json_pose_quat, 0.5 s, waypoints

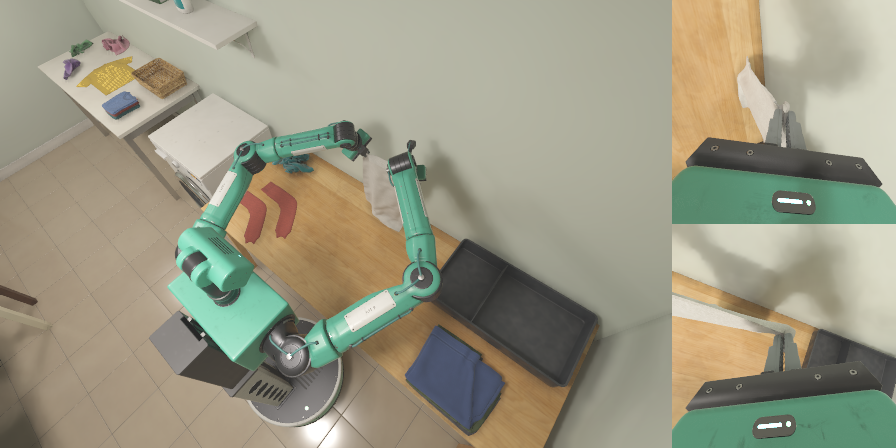R 794 -149 471, 52 0 -85, 46 -84 28, 4. L 792 83 476, 53 -1 -85, 84 -17 52, 7. Base. Camera 71 -497 1415, 35 40 -84, 66 -75 -8
{"right": {"position": [0.794, -0.149, 0.471], "rotation": [0.075, 0.924, 0.269, 0.261], "gripper": 0.004}, "left": {"position": [0.792, 0.083, 0.476], "rotation": [0.180, 0.736, 0.619, 0.208], "gripper": 0.007}, "base": [0.000, 0.000, 0.000]}

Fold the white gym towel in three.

{"right": {"position": [0.721, -0.150, 0.424], "rotation": [0.071, 0.933, 0.267, 0.232], "gripper": 0.001}, "left": {"position": [0.719, 0.083, 0.428], "rotation": [0.162, 0.742, 0.622, 0.188], "gripper": 0.005}}
